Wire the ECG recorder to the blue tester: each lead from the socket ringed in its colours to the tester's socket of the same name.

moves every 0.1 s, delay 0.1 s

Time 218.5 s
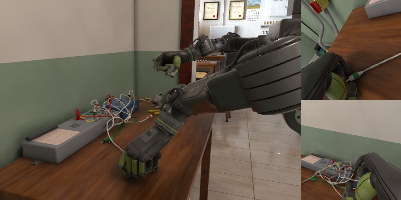C513 R513530498455576453410462523013t517527606i517567608m507543574r490540566l478539559e603501577 L496581397496600508589500546013t517473607i517433608m507457574r490460566l478461560e544508336

L501501500
hold
L501501500
hold
Lt500495500i500505500
L501501500
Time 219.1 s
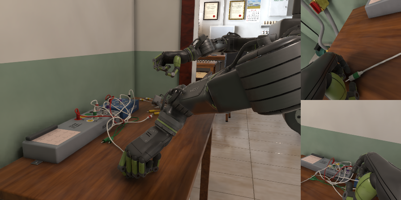C513 R513530498455576453411462523013t517527606i517567608m507543574r490540566l478539559e603501577 L496581397496600508589500546013t517473606i517433608m507457574r490460566l478461560e544509336

hold
Li500505500
hold
Lt500498500i500505500
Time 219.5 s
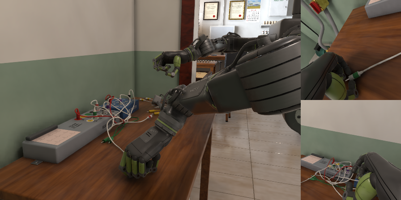C513 R513530498455576453411462523013t517527606i517567608m507543574r490540566l478539559e603501577 L496581397496600508589500546005t517468606i518439608m507457574r490460566l478461560e544509336

Lt500497500i500504500
Li500504500
Lt501499499i501502499m500500499r500500499
Lt501496497i501505497m500500497r500500497l501500497
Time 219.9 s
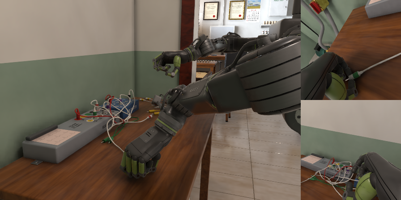C513 R513530498455576453411462523013t517527606i517567608m507543574r490540566l478539559e603501577 L495581397496600508589500546002t517466606i518442608m507457574r490460566l478461560e544509336

Lt501492495i501508495
Lt501493496i501507496m500500497r500500497
Lt501492497i502508497m500500497r500500497l501500498
Lm500500497l501500498
